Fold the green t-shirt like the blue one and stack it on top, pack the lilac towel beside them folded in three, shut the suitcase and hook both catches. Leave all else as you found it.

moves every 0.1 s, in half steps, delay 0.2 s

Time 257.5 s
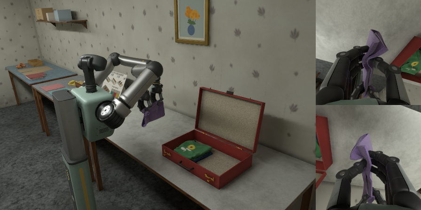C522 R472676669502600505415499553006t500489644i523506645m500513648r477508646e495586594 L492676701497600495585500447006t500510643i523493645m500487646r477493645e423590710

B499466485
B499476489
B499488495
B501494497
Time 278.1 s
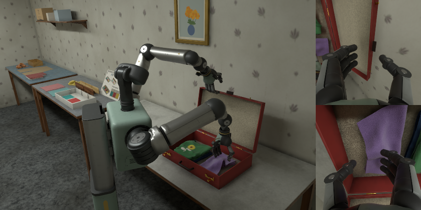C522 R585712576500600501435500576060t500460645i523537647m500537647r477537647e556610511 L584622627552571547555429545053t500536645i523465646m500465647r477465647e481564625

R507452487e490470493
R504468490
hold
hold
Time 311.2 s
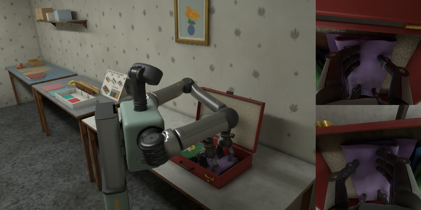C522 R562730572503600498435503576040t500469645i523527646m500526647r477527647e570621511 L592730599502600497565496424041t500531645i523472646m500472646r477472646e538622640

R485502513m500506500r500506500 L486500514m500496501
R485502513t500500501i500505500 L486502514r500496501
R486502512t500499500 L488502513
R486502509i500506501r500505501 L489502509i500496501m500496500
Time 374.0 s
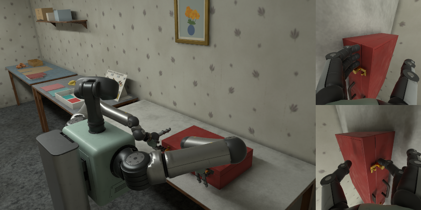C522 R560709543558562553452579461065t500449645i523592637m500531647r477592637e563629455 L498710614560560553546420538107t500596633i523472647m500471647r477471646e393636615

R494498503 L503498491
R494498503 L504498490
R493498504m500499499 L504498490
R492498506 L505498491
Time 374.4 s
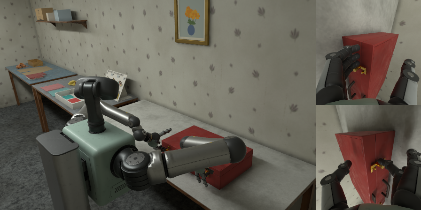C522 R559709543559562553453579460065t500449645i523592637m500531647r477592637e563629456 L499710613560560554546420538107t500596633i523472647m500471647r477471646e395636615

R490498507 L508498489
R489498509 L508498486
R487496510 L510498484
R487496510m500501501 L511498483
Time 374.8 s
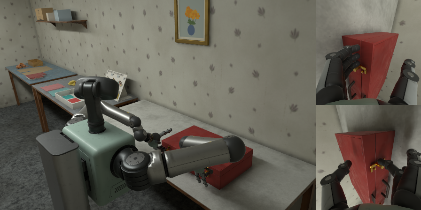C522 R559709543559562552453579460064t500449645i523592637m500530646r477592637e563629457 L500710612559560554547420537107t500596633i523472647m500471647r477472646e397636615

R486496512m500502502 L511498483
R486496512 L510498484
Rm500502502 L511498483
Rm500503501
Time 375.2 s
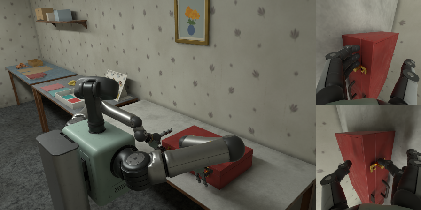C522 R559709544559562552454579459065t500449645i523592637m500531647r477592637e563629458 L500710612559560555547420537107t500596633i523472647m500471647r477471646e399636615

hold
Rm500503499
hold
Rm500503498
R489498509 L507496487
R492496503m500502500 L500492497
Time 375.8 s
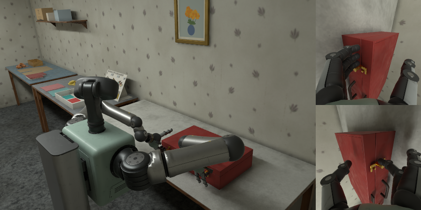C522 R559709544559562551454579458065t500449645i523592637m500531646r477592637e562629459 L501710611559560554548420537107t500596633i523472647m500471647r477468647e400636615

R497496497m500501501 L492492506
R501496493m500500503 L486492509
R505498486m500497503 L485494513
R508498483m500497501 L485494513
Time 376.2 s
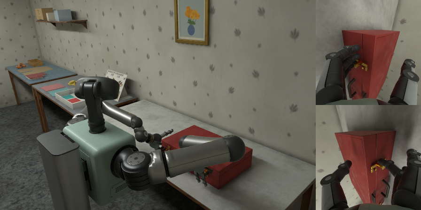C522 R559709544558562553453579460067t500449645i523592637m500533646r477592637e563629457 L501711611560560554546420538107t500596633i523472647m500471647r477464648e398637615

R510498484m500498499 L486496512
R508498486 L489498509
R507498487 L489498509
R504496487e500492486 L486498506
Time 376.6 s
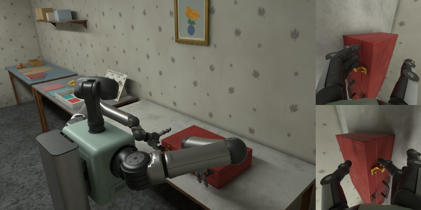C522 R561709541558562553453579461064t500449645i523592637m500530647r477592637e564629452 L498710614560560554546420538107t500596633i523472647m500471647r477471646e392636615

R500492486 L484494502
R497488483 L483490500
R495488482 L483486498e487488499
R493488482 L482486496
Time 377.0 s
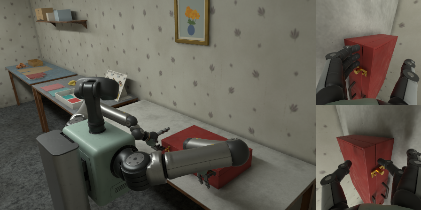C522 R561708539558562553453579461064t500449645i523592637m500531647r477592637e564627449 L495709615560560553546420538107t500596633i523472647m500471647r477471646e388636614

R493486482 L484486493
R494486486 L486488495
R493490490 L490490496
R493492493 L491492495
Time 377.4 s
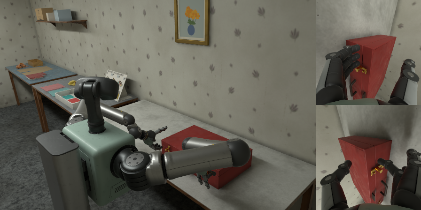C522 R561706535558562553453579461065t500449645i523592637m500531647r477592637e564626447 L492707615560560553546420538107t500596633i523472647m500471647r477471646e385635614

hold
hold
hold
hold
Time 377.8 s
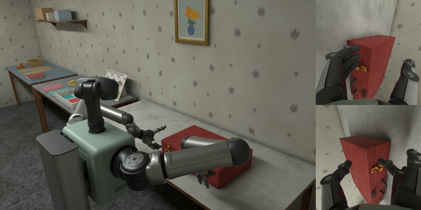C522 R560704534558562553453579461065t500449645i523592637m500531647r477592637e564625447 L490705614560560553546420538107t500596633i523472647m500471647r477471646e384634614

hold
hold
R497500500
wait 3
R497496494t500493500i500466509m500526499r500466509 L496496499499500501500t500480510i500473500m500474500r500474500
R497492492499500501500t500489500i500469509m500530500r500468509 L493492499497500503500t500465512i500470500m500470500r500471500
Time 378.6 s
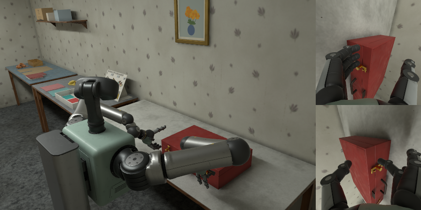C522 R560705534558562553453579461065t500449645i523592637m500531647r477592637e564626447 L491705614560560553546420538107t500596633i523472647m500471647r477471646e384634614

R497488489497500503500t500487501i500479506m500528500r500479506 L491488497497500503500t500472510i500471499m500471499r500472499
R500486486496500504500t500489500i500499501m500518499r500499501 L489486497496500504500t500485504i500482499m500481499r500481499
R500484483496500507500t500489500i500507500m500513499r500508500 L483482498494500506500t500500501i500486499m500486499r500486499
R497482480496500507500t500489500i500508500m500512499r500508500 L480480498493500507500t500506501i500488500m500489500r500490500
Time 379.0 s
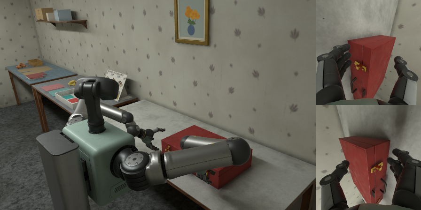C522 R559703533557563552451577459104t500438645i523564646m500560647r477563647e564624445 L489704614559562552548422540109t500569644i523442647m500442647r477443647e383632614

R495480479494500506500t500492501i500507500r500507500 L480478498495500509500t500508501i500491500m500491500r500492500
R497480480493500507500t500494500 L480480498495500509500i500494500r500494500
R500480480493502507500 L482480499493500507500t500503500i500498500
R498480482493500507500 L482480499493500507500
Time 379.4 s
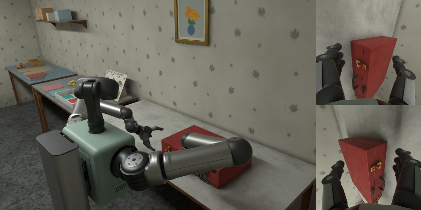C522 R559700529554568549448573456126t500426645i523573646m500574646r477574646e563621440 L485700614555567549552426543126t500574645i523427647m500427647r477429646e381629613

R497480480493500507500 L480478498493500507500
R498480479494500506500 L480478498493500507500
R498482479494500506500e494480477 L480480498493500507500
R498482482496500507500e491474480 L482480496496500507500
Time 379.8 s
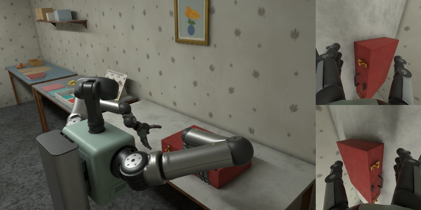C522 R559696525550573546444568453126t500424645i523574646m500574646r477574646e562618435 L481696614551573545556432547126t500576645i523426647m500426647r477426646e378626612

R497484483494500506500e493476485 L483482498496498507500
R498486484494500506500e493482487 L484486499494498506500
R498490487 L490490499496500504500
R498492493497500503500 L493490499
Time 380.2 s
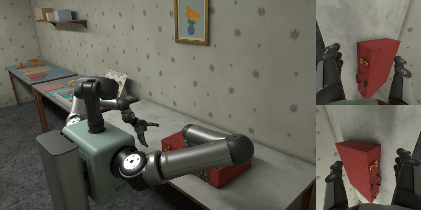C522 R558692521547577543441563450126t500424645i523574646m500574646r477574647e561613431 L477693614547577543559436550126t500576645i523426647m500426647r477426646e377624611

R499494496 L496494499499500501500
hold
hold
hold
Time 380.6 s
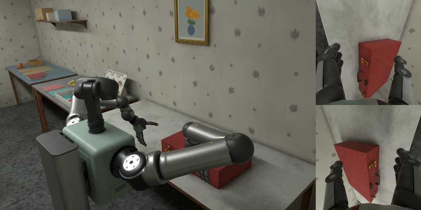C522 R558691520545579541440561449126t500424645i523574646m500574646r477574647e560612430 L476692614546579541560438551126t500576645i523426647m500426647r477426646e376624611

hold
hold
hold
hold
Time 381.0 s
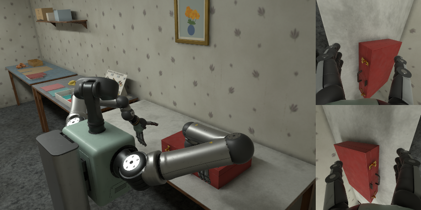C522 R558691520545579541440561449126t500424645i523574646m500574646r477574647e560612430 L476692614546579541560438551126t500576645i523426647m500426647r477426646e376624611

hold
hold
hold
hold
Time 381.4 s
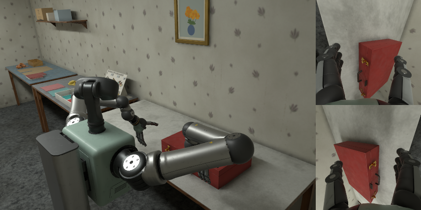C522 R558691520545579541440561449126t500424645i523574646m500574646r477574647e560612430 L476692614546579541560438551126t500576645i523426647m500426647r477426646e376624611

done
